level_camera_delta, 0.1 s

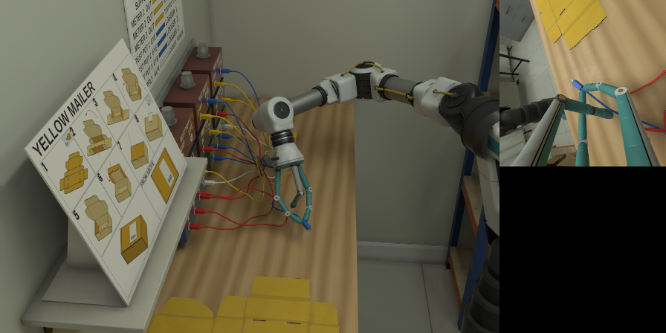R 108 969 1270, 22 79 -57, -28 61 74, 32, tips 0 53 154, 7 3 199, -6 3 198. Base. Camera 1038, -2 53 85, 100 3 0

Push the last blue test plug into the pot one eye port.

R485470509500524500502t500500500i484498495m515498495 B500500500
